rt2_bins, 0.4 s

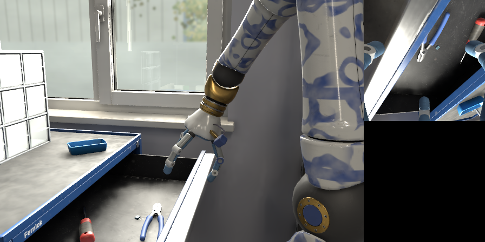R 49 -392 165, 28 -26 -92, 69 -61 38, 120, tips 0 -67 146, 59 35 147, -59 34 147. Camera 472 234 440, -53 -82 -21, -84 55 1

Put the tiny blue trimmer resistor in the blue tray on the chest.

0 146 107 126 130 151 173 93 128 132 128 119 123 128 137 122 128
